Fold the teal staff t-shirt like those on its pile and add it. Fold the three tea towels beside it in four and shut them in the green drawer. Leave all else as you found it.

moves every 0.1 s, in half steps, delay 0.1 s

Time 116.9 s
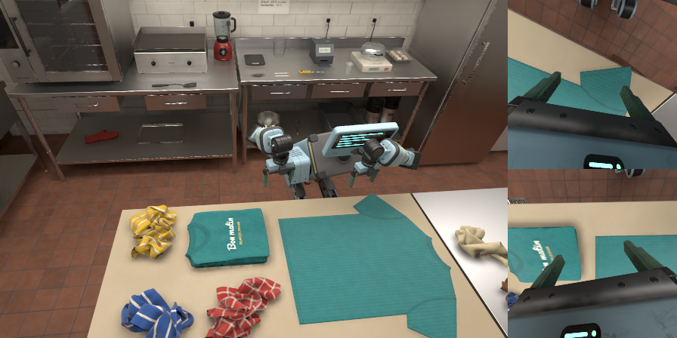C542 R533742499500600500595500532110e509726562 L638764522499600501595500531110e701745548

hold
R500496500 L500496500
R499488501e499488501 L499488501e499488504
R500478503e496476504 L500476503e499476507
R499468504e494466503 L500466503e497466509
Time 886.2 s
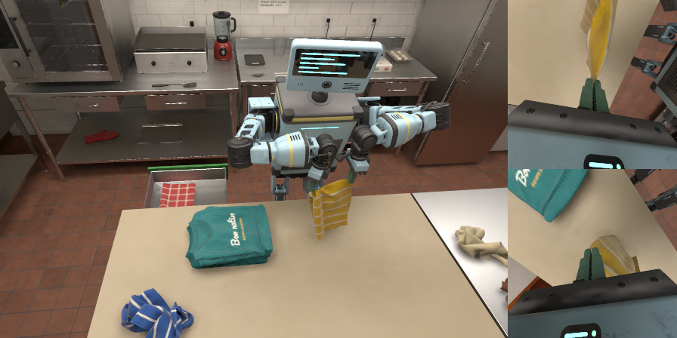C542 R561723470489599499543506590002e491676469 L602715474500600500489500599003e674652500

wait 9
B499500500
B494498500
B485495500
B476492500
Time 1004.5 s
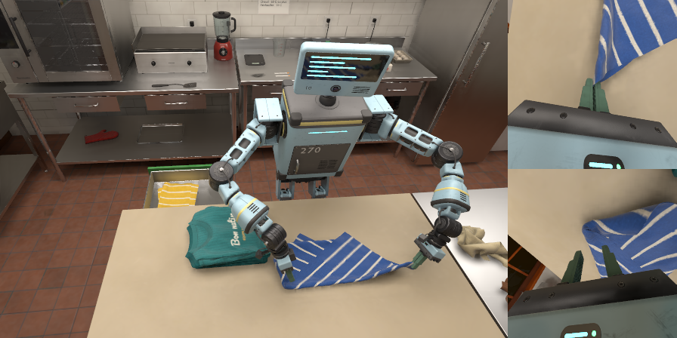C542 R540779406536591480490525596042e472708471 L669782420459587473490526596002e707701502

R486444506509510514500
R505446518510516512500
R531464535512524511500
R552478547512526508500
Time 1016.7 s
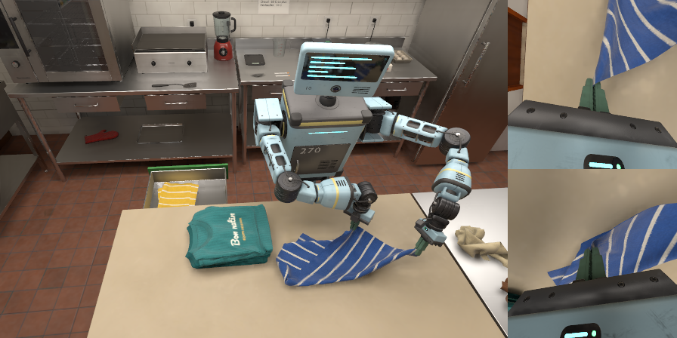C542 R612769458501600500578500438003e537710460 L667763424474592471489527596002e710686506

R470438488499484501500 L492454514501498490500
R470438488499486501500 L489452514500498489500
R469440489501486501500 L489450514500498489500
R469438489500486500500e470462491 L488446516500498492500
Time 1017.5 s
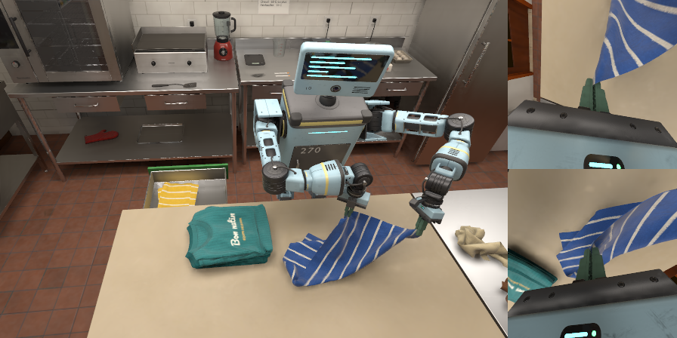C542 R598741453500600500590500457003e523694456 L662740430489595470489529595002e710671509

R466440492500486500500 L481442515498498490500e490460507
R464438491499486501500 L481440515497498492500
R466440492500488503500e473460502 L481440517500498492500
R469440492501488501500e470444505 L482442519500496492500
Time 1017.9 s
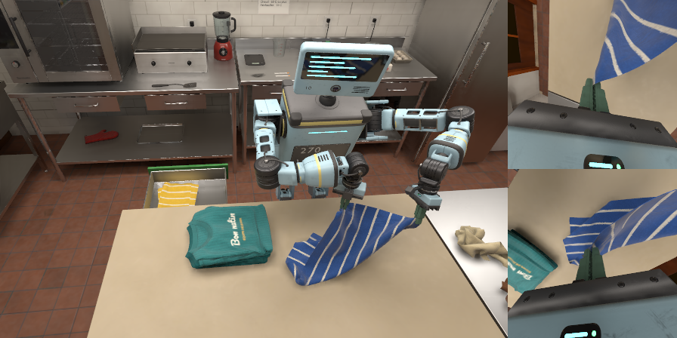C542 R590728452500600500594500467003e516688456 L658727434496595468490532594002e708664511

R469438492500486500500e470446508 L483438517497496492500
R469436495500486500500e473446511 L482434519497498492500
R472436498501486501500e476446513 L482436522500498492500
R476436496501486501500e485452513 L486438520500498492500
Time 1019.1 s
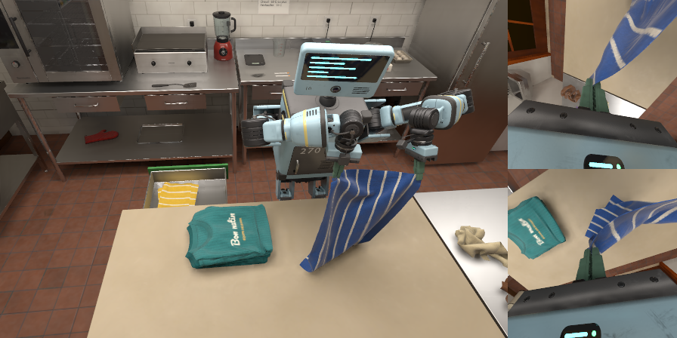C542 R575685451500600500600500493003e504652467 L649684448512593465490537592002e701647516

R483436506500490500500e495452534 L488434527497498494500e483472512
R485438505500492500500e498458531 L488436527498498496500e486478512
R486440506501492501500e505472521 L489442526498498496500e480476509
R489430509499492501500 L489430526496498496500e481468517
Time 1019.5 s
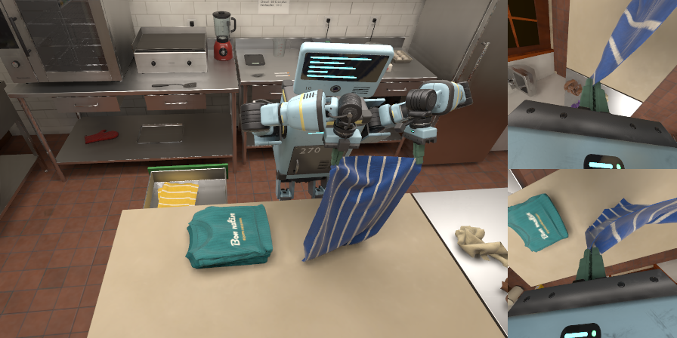C542 R571670452500600501600500500003e503642474 L646670454516592463490539592002e697641518

R488436510499492501500 L489436526498498496500e479470516
R488438510500492500500 L489438526498498496500
R489440509500492500500 L491438527498498496500
R493440510500492500500e514462535 L491438527498498496500
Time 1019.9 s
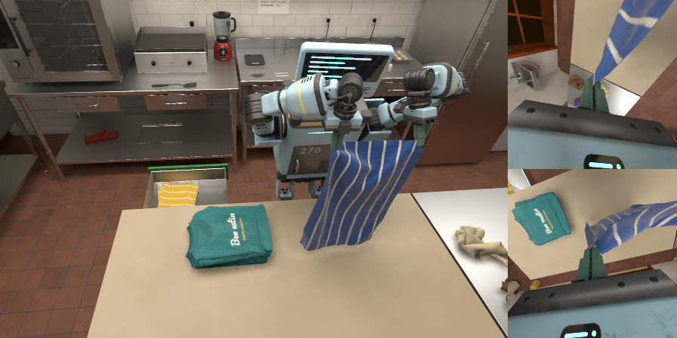C542 R569656454500600500600500506003e505637478 L644655460520590462490541591002e692634522

R496452510501494501500e514456544 L492450523497498497500
R496464507499496501500e509468537 L495464517497500497500
R497484503e505486518 L499484507
R499494499500498500500e500496506
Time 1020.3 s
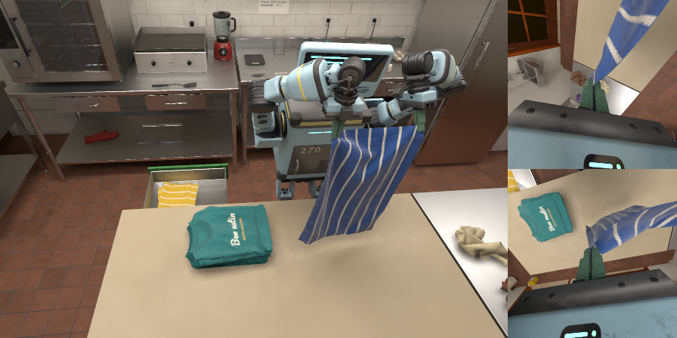C542 R568646456500600500599500510003e508629486 L642645465522589460491542590002e688629525

Re499500501
hold
R501502501
hold
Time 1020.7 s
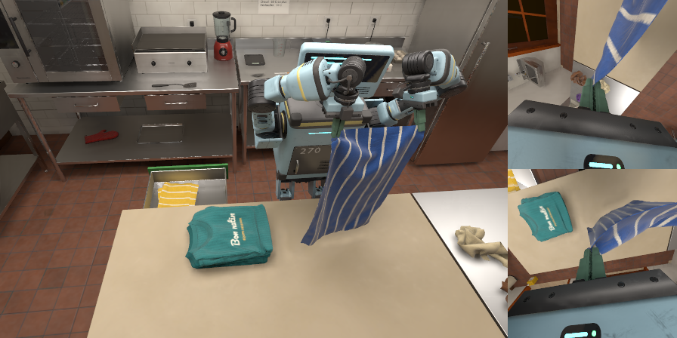C542 R567646456500600500599500511003e509628487 L642645464522589461491542590002e688629525

hold
hold
hold
hold
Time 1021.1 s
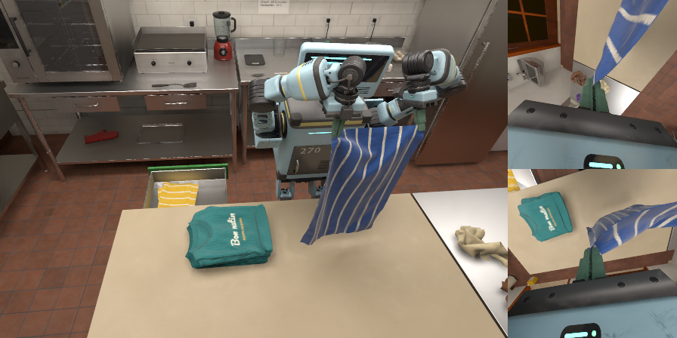C542 R568646456500600500599500511003e509628487 L642645464522589460491542590002e688629525

hold
hold
R497500500 L503500500
R494500500 L504502501
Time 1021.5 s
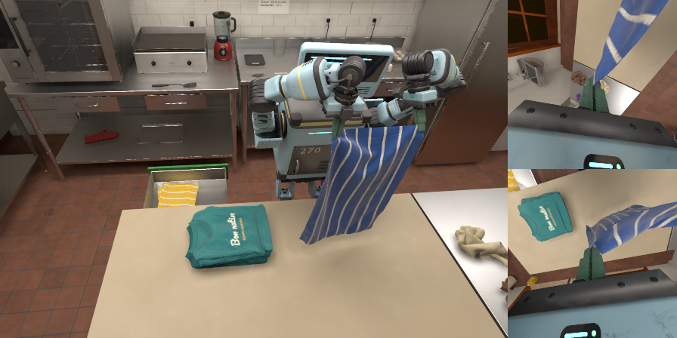C542 R568646456500600500599500511003e509628487 L642645464522589460491542590002e688629525

R492502500 L507504501
R490502502 L509504503
R490500502 L509504503
R493500502 L507502501
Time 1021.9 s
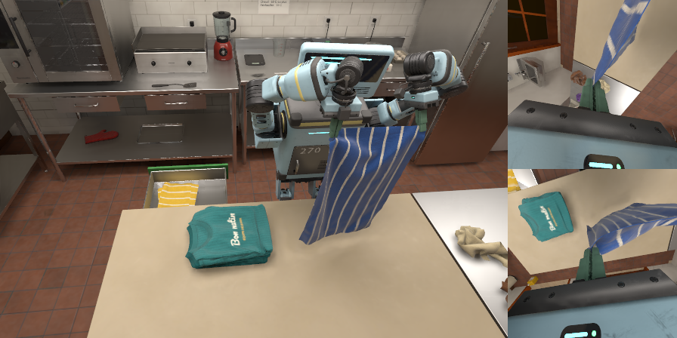C542 R566646456500600500599500511003e507629487 L644646465522589460491542590002e690630525

hold
R499500499
hold
hold
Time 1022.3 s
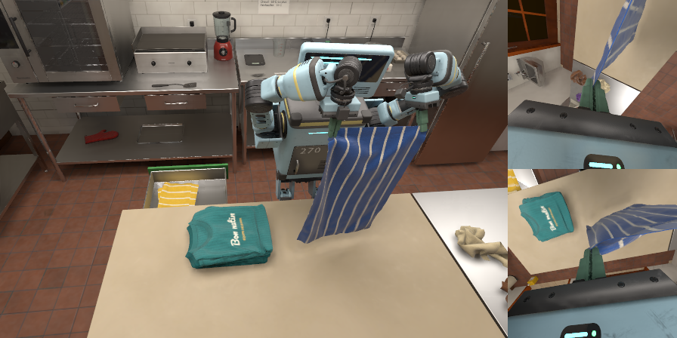C542 R565646456500600500599500511003e506629487 L645646465522589460491542590002e690631525

hold
hold
hold
hold
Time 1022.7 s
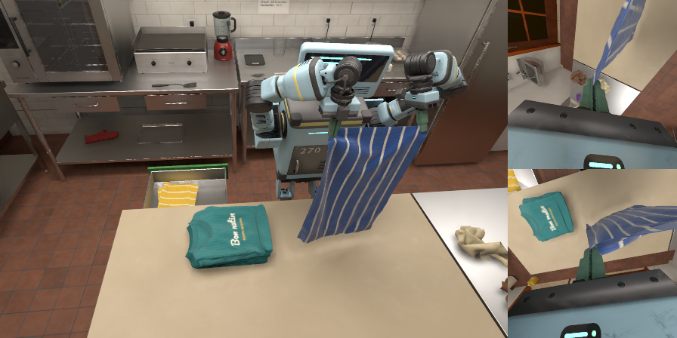C542 R565646456500600500599500511003e506629487 L645646465522589460491542590002e690631525

hold
hold
hold
hold
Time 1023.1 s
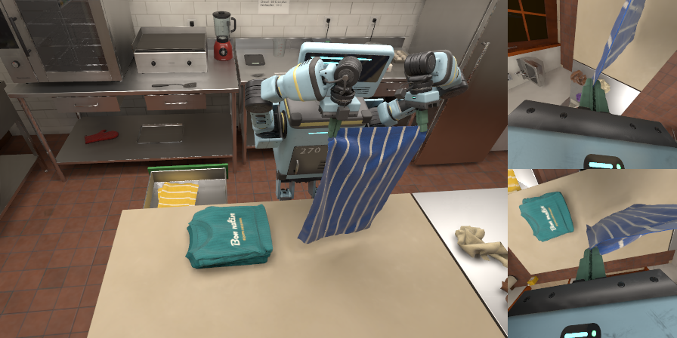C542 R565646456500600500599500511003e506629487 L645646465522589460491542590002e690631525

hold
hold
hold
hold
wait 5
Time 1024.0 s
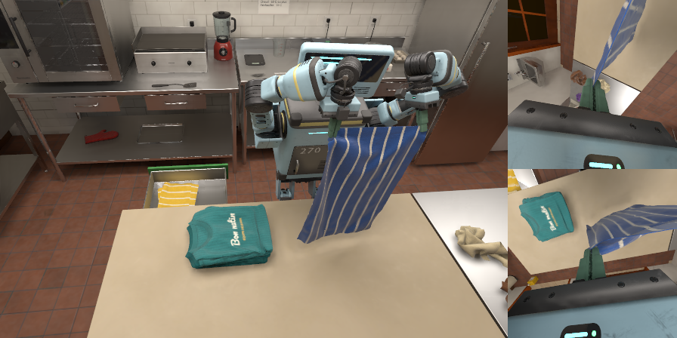C542 R565646456500600500599500511003e506629487 L645646465522589460491542590002e690631525

hold
hold
hold
hold
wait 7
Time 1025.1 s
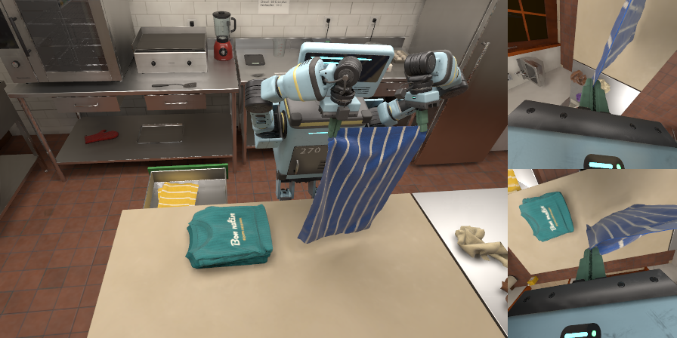C542 R565646456500600500599500511003e506629487 L645646465522589460491542590002e690631525

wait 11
R500502506 L502502504
R499506513500502500500 L500504508500500503500
R498508520 L499506513
R498508523500502500500 L499506516500500503500
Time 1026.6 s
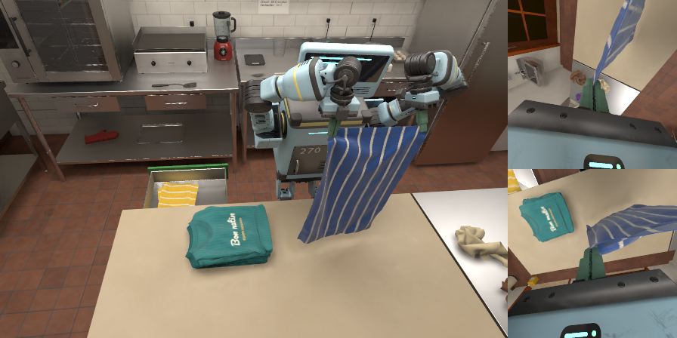C542 R565647457500600500599500510003e505629487 L645647466521589461490542590002e691631526

R496510524 L498508517
R496510524500502500500 L498508517503502503500
R498510523 L498508517
R498510523500502500500 L499508516500500503500
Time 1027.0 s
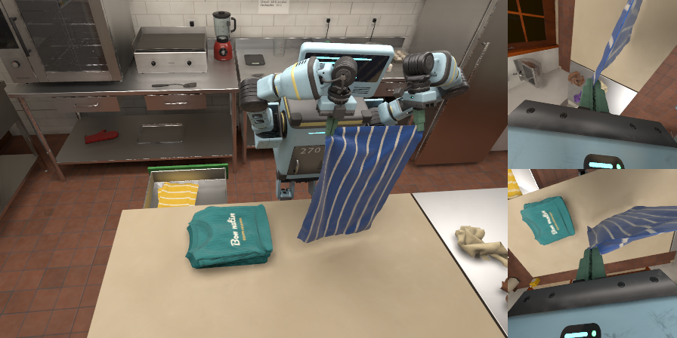C542 R564649463500600500600500509003e501629488 L644648469519590461490541591002e693632527

R498510526e483494512 L499508516500500503500e513512498
R498510526500502500500 L498508517502502504500e513514493
R498510523 L498508517
R498510523501502499500 L499508516
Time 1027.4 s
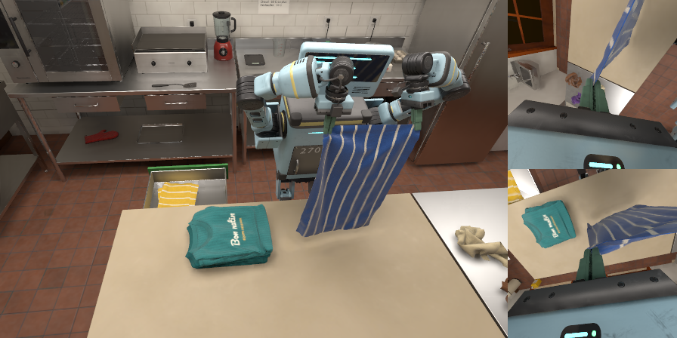C542 R564651468500600500600500507003e498628490 L644650473517591461490540591002e696634527

R496508524 L499508516500500503500
R496510524500502500500 L498508517502502504500
R498510526 L499508518
R498510526500502500500e489504500 L499508518500500503500
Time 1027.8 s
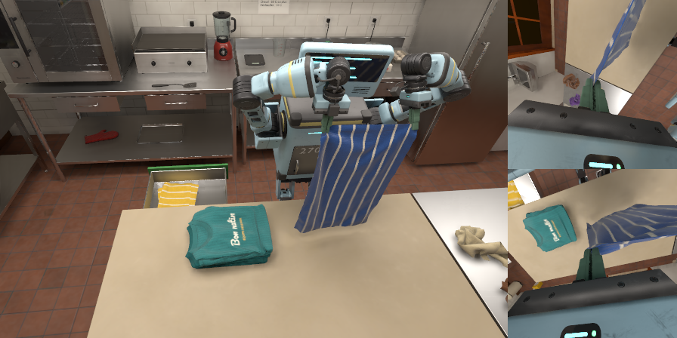C542 R563654473500600500600500506003e495628491 L644652477515591462490540591002e698635529

R496510524e491508495 L498508517502500504500
R498510523500502500500e491508495 L498508514e508510497
R498508523500502500500 L499508516501502501500e510512493
R496508524 L499506516500502503500e510512496
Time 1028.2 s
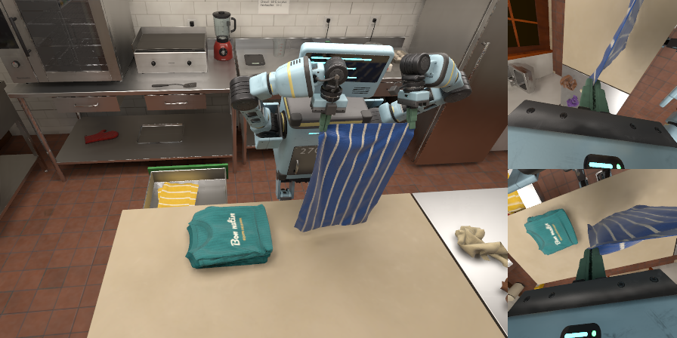C542 R563656479500600500600500504003e493629491 L643654480513592463489539592002e699637529

R498510526500502500500 L498508517502502504500
R499512524e493508493 L499508516
R498506520500502500500e497510489 L499506513501500501500
R497506511e498508490 L499504510
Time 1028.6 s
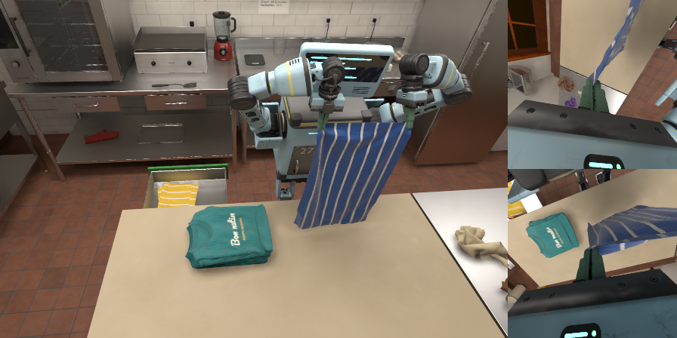C542 R563658485500600499600500503003e491630491 L643655484510592463490538592002e702639530

R499504504e498506493
R500500503
hold
hold
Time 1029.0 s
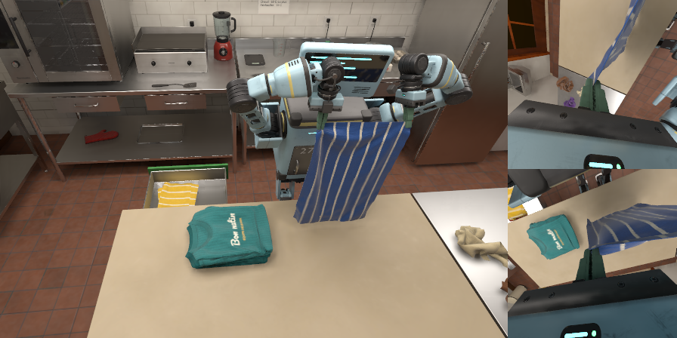C542 R562659486500600500600500502003e491630490 L643656485510593464489537592002e702639530

hold
hold
hold
hold
